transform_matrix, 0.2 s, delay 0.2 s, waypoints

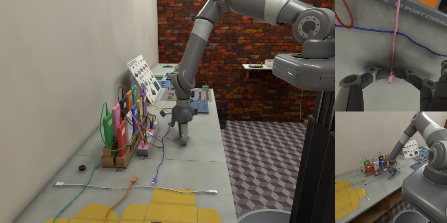R 511 -132 804, 0 -7 -100, 11 -99 7, 13, tips 0 -19 157, 30 125 157, 0 17 160, -30 125 157. Base. Camera 583 951 1338, 0 -94 -34, -100 1 -1
matrix: 0.994 0.105 0.005 0.511 0.105 -0.992 -0.071 -0.132 -0.003 0.071 -0.997 0.804; gripper: 0.013; thumb: 0.000 -0.019 0.157; index: 0.030 0.125 0.157; middle: 0.000 0.017 0.160; ring: -0.030 0.125 0.157
base: 0.000 0.000 0.000

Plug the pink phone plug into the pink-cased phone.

matrix: 0.993 0.114 0.010 0.511 0.114 -0.991 -0.064 -0.133 0.002 0.065 -0.998 0.802; gripper: 0.004; thumb: 0.000 -0.014 0.158; middle: 0.000 0.013 0.160; ring: -0.030 0.124 0.157
base: 0.000 0.000 -0.001
